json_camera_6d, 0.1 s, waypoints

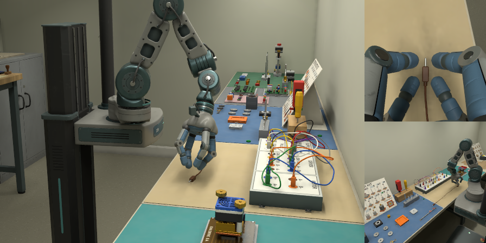R 33 125 1411, -21 94 -27, -43 16 89, 32, tips 0 -26 158, 25 0 158, 0 25 157, -25 0 158. Base. Camera 525, 1 -97 -24
{"arm": {"position": [0.033, 0.125, 1.411], "rotation": [-0.879, -0.299, -0.371, -0.429, 0.157, 0.889], "gripper": 0.032, "thumb": [0.000, -0.026, 0.158], "index": [0.025, 0.000, 0.158], "middle": [0.000, 0.025, 0.157], "ring": [-0.025, 0.000, 0.158]}, "base": [0.000, 0.000, 0.000]}

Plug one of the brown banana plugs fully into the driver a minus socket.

{"arm": {"position": [0.031, 0.160, 1.418], "rotation": [-0.877, -0.290, -0.383, -0.439, 0.164, 0.883], "gripper": 0.027, "thumb": [0.000, -0.021, 0.158], "index": [0.020, 0.000, 0.158], "middle": [0.000, 0.021, 0.157], "ring": [-0.020, 0.000, 0.158]}, "base": [0.000, 0.000, -0.001]}
